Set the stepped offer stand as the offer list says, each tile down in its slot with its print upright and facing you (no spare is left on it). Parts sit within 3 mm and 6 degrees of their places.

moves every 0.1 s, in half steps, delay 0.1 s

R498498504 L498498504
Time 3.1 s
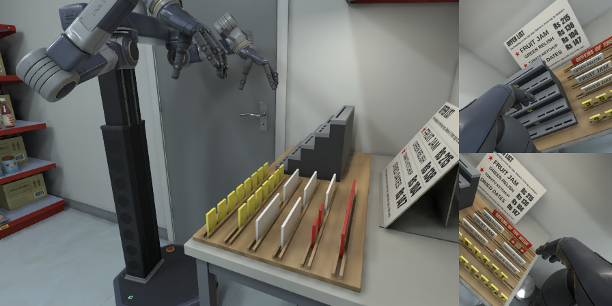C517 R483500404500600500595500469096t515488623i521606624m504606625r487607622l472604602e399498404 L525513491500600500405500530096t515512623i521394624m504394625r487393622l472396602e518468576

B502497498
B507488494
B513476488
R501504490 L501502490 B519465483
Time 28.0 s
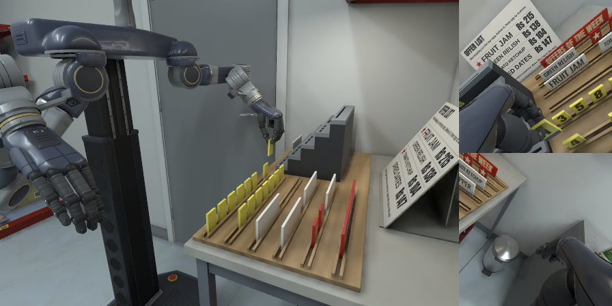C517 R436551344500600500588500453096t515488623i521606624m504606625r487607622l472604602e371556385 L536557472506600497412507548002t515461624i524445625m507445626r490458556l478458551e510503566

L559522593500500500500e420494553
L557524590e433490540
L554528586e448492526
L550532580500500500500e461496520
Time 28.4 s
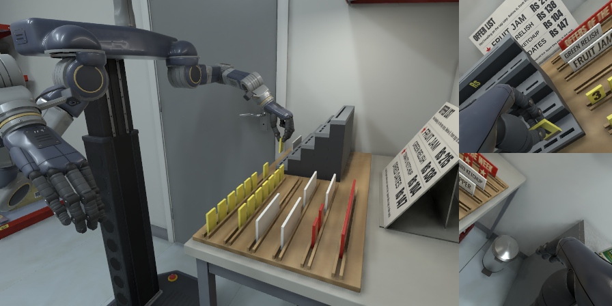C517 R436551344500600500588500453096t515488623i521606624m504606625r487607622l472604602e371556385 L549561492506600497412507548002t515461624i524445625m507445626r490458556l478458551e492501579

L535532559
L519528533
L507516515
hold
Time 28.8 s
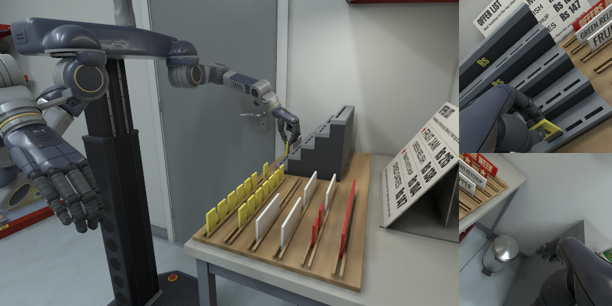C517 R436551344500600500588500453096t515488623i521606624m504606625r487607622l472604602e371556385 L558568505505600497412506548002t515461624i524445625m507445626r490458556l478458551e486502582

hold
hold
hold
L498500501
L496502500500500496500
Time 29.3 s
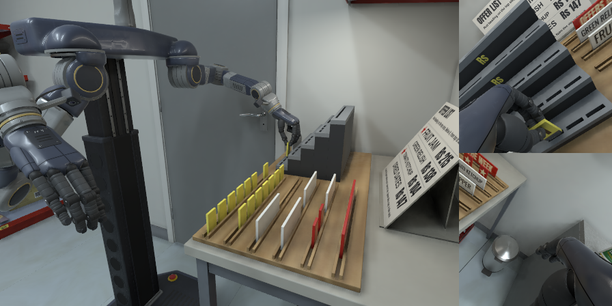C517 R436551344500600500588500453096t515488623i521606624m504606625r487607622l472604602e371556385 L558569506506600497412506548002t515461624i524445625m507445626r490458556l478458551e486502582

L494504502499500491500
L494502502500500493500
L496502500
L497504499
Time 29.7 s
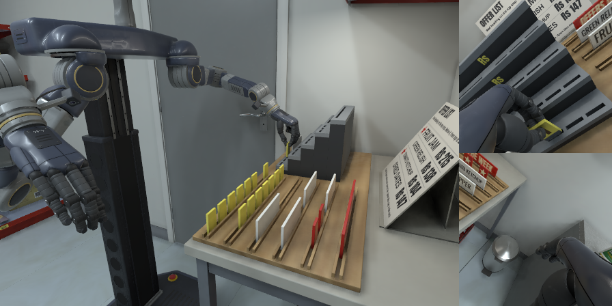C517 R436551344500600500588500453096t515488623i521606624m504606625r487607622l472604602e371556385 L557570506510599497413510548002t515461624i524445625m507445626r490458556l478458551e484505582

L498508501
L498508501
L498508501
L498508501
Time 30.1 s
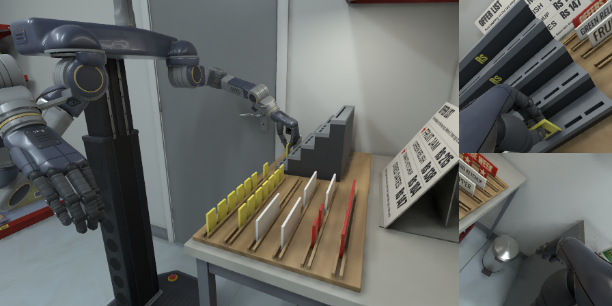C517 R436551344500600500588500453096t515488623i521606624m504606625r487607622l472604602e371556385 L557571506510599497413510548002t515461624i524445625m507445626r490458556l478458551e484506582

L498510501
L498510501
L497508499
L498504501
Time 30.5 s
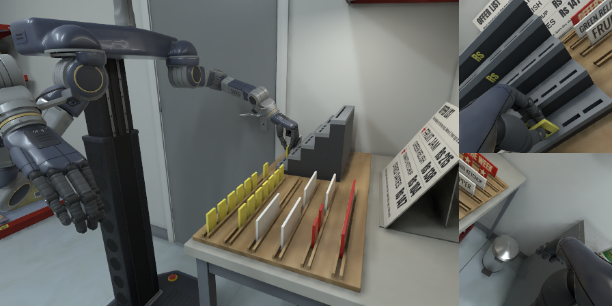C517 R436551344500600500588500453096t515488623i521606624m504606625r487607622l472604602e371556385 L557574506510599497413510548002t515461624i524445625m507445626r490458556l478458551e484508582

hold
hold
Lt501491497i499505498m499505498r500499500
L498498501t500497499i500502499m500502499
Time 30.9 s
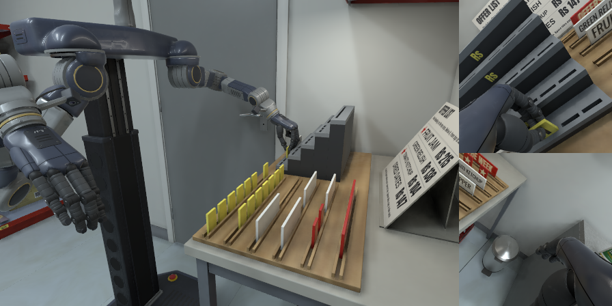C517 R436551344500600500588500453096t515488623i521606624m504606625r487607622l472604602e371556385 L557574506510599497413510548002t515461624i524445625m507445626r490458556l478458551e484509582

L497498502499500498500t500501500i500499500m500499500r500501500
L497498502497500495500t500502500i500497500m500498500r500501500
L496496500496500493500t500503500i500496500m500496500
L496492500496500493500t500504500i500496500m500496500
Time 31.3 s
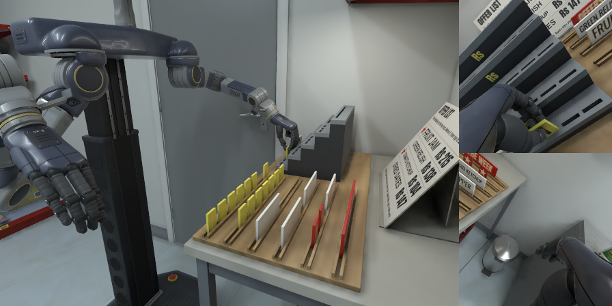C517 R436551344500600500588500453096t515488623i521606624m504606625r487607622l472604602e371556385 L557574506512599496413512548005t515464625i524443625m507444626r490458556l478458551e482510582

L493476497t500507500i500493500m500492500r500500503l500501504
L491462489r500501503l500501503e504474502
L475464468501500502500r500501507l501502506e515482498
L458476441502500503500l500500503e530510488
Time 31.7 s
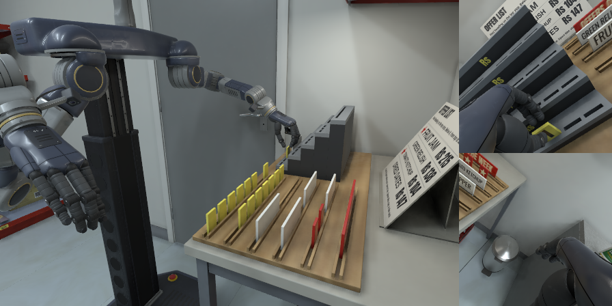C517 R436551344500600500588500453096t515488623i521606624m504606625r487607622l472604602e371556385 L556569505515599494413516547019t515470625i524436625m506436626r490459558l478459554e481509583

L448488424500500504500l500500503e540532482
L441500417500500504500r500500502l500500502e554544469
L438506414500500504500r500500502e567546456
L438508414502500503500e576546445
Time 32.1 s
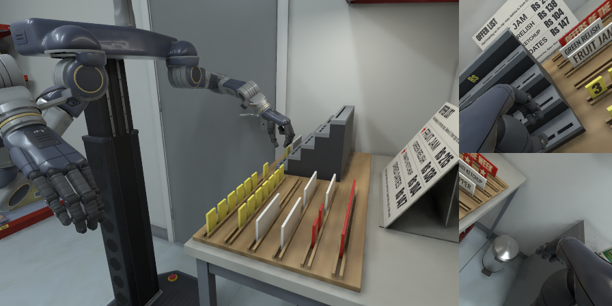C517 R436551344500600500588500453096t515488623i521606624m504606625r487607622l472604602e371556385 L546567490512599495413513548021t515471625i524435625m506435626r490459564l478460558e489514579

L441510417502500503500r500500501l501500501e577544435
L448512424500500504500e569542430
L461518446500500504500l501501501e549532443
L476520470500500504500
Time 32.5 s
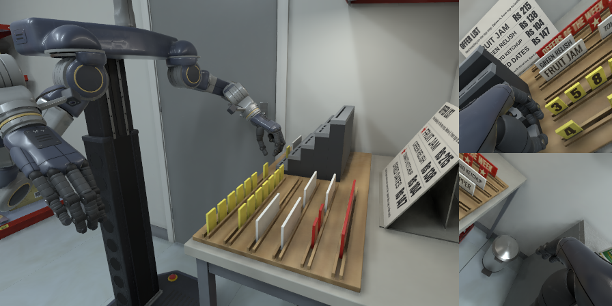C517 R436551344500600500588500453096t515488623i521606624m504606625r487607622l472604602e371556385 L533569471509600496412510547021t515471625i524435625m506435626r490459566l479460559e505524566

L488514489
L494504499501500502500
hold
hold
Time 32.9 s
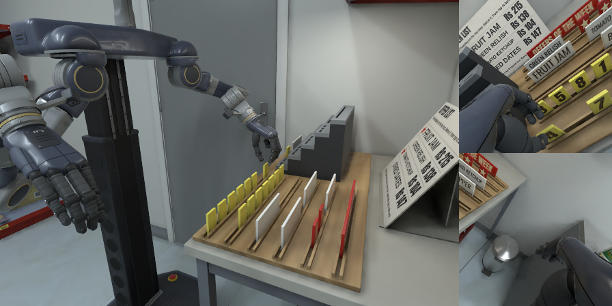C517 R436551344500600500588500453096t515488623i521606624m504606625r487607622l472604602e371556385 L530572467506600496412507547021t515471625i524435625m506435626r490459566l479461560e509527561

L500516500t500495500i500503501m500505500
L502530499t500494500i500504501m500506500
L503528501t500494500i499506500m500506500
L501520502t500495499i499508499m500506499
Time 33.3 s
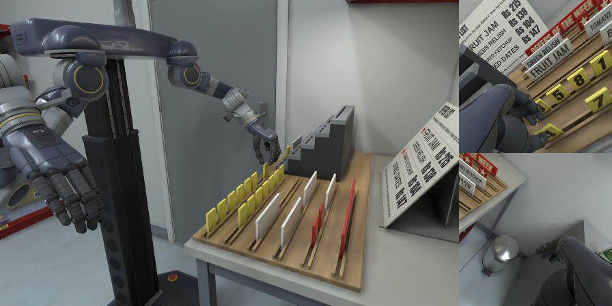C517 R436551344500600500588500453096t515488623i521606624m504606625r487607622l472604602e371556385 L530575467506600497412507547014t515467625i524437626m506439626r490460566l479461560e508529560

Lt500495500i500507500m500506500
L498502501t500496500i500506500m500506500
Lt500501500m500503500
Lt500496498i499503498m500502498l500500499
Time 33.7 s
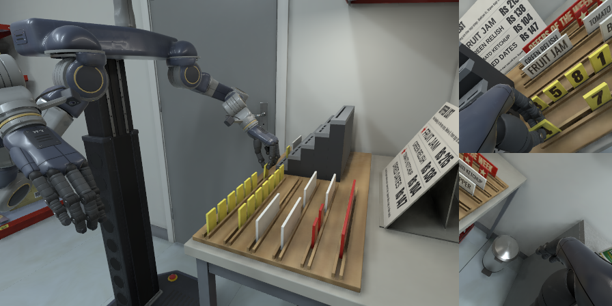C517 R436551344500600500588500453096t515488623i521606624m504606625r487607622l472604602e371556385 L531578467506600497412507547003t515463625i524445626m507445626r490460566l479461560e507530561

Lt501490496i499503498m499503497r500500498l500500498
Lt502486495i499504498m499504497r500500497l501500497
L498494501t501488496r500500497
L498474501r500500497l501500497
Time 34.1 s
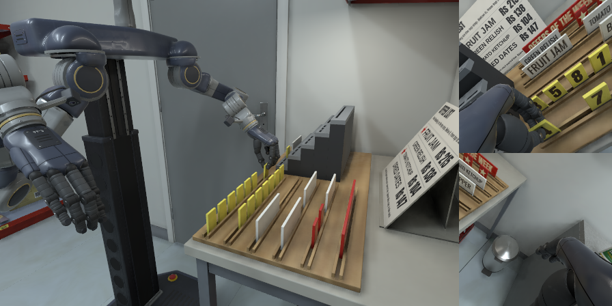C517 R436551344500600500588500453096t515488623i521606624m504606625r487607622l472604602e371556385 L531578467506600497412507547002t515462624i524446625m506445625r490460564l479461558e507530561

L499450503i499506498r500500497
L504436510r500500497l500500498e513462506
L511432521r500500497l500500498e503454517
L528448541e478458540
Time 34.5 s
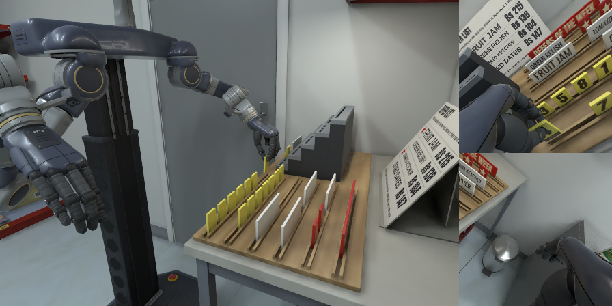C517 R436551344500600500588500453096t515488623i521606624m504606625r487607622l472604602e371556385 L531569468506600497412507547002t515462624i524446625m506445625r490460560l479461555e509525561

L544472562r500499498l500499498e451466557
L555494576e432476562
L559510583e429482552
L558518581r499499499l500499499e435484543
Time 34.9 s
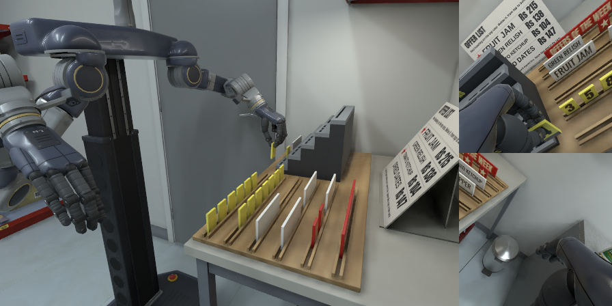C517 R436551344500600500588500453096t515488623i521606624m504606625r487607622l472604602e371556385 L540562480506600497412507547002t515462624i524446625m506445625r491459558l479460552e500518572

L553522573
L538526552
L521526529r500499499l500499499
L507516512
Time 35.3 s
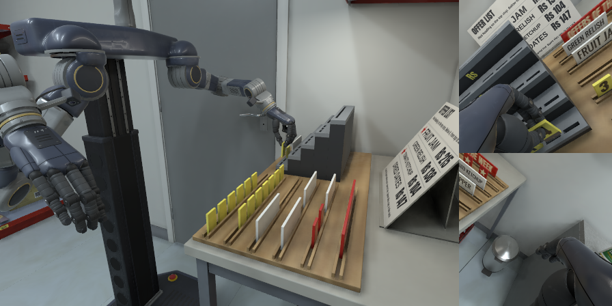C517 R436551344500600500588500453096t515488623i521606624m504606625r487607622l472604602e371556385 L551567495506600496412507547002t515462624i524446625m506445625r490458557l479459552e489516579

L500504504
hold
hold
hold
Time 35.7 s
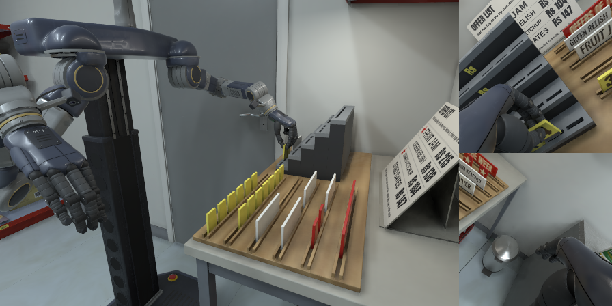C517 R436551344500600500588500453096t515488623i521606624m504606625r487607622l472604602e371556385 L553569496506600496412507547002t515462624i524446625m506445625r490458556l478458551e487517579

hold
L498500501499500498500
L496504500494498494500
L496504500493496493500
L497504502
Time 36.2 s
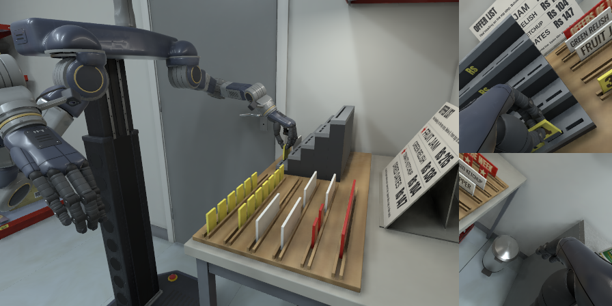C517 R436551344500600500588500453096t515488623i521606624m504606625r487607622l472604602e371556385 L553570496509599494412511546002t515462624i524446625m506445625r490458556l478458551e486519579

L498504501
L498506501
L497506499
L498508501
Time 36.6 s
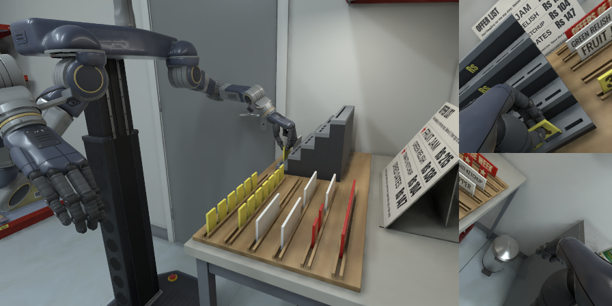C517 R436551344500600500588500453096t515488623i521606624m504606625r487607622l472604602e371556385 L552571496510599493412512545002t515462624i524446625m506445625r490458556l478458551e484521579

L498510501
L498510501
L498510501
L498508501
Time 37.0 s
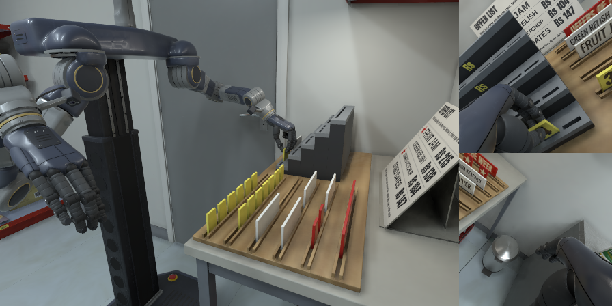C517 R436551344500600500588500453096t515488623i521606624m504606625r487607622l472604602e371556385 L552573496510599493412512545002t515462624i524446625m506445625r490458556l478458551e484523579

L498506501
hold
hold
Lt501492498i499505498m500503499
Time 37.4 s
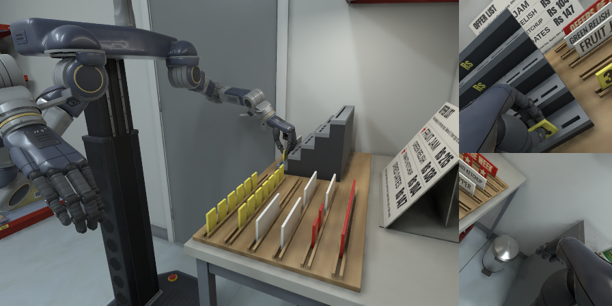C517 R436551344500600500588500453096t515488623i521606624m504606625r487607622l472604602e371556385 L552574496510599493412512545002t515462624i524446625m506446625r490458556l478458551e483524579

L498498501t500497499i499502499m500501499
L497498502499500498500t500501500i500499500m500499500
L497498502498500497500t500502500i500498500m500498500
L497496502497500495500t500503500i500496500m500497500
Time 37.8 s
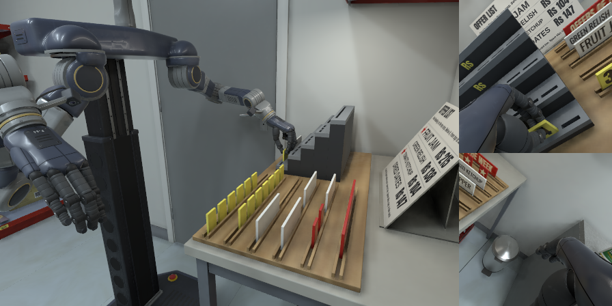C517 R436551344500600500588500453096t515488623i521606624m504606625r487607622l472604602e371556385 L552574496511599493412513545004t515464624i524445625m506444625r490458556l478458551e483524579

L496490500496500493500t500504500i500495500m500496500
L493476497t500506500i500492500m500493500r500500503l500501504
L490462488m500494500r500501504l500501503e510480505
L474464462i500496500r500502507l501502506e531488492
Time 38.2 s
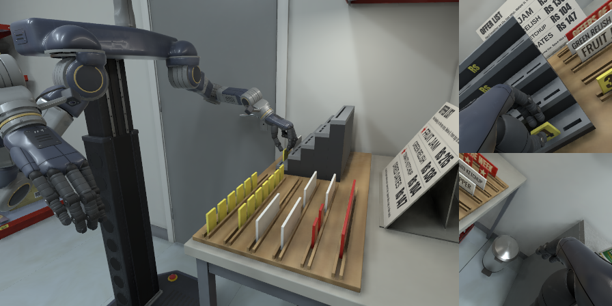C517 R436551344500600500588500453096t515488623i521606624m504606625r487607622l472604602e371556385 L552571496514599491412516545016t514469624i524438625m506438625r490458558l478459553e480525580

L458476437502502503500l500501503e547512477
L447488420502502503500r500499503l500500503e563530458
L440498412504500502500r500500502l500500502e576538445
L438504409504500502500r500500502l501501502e583540429
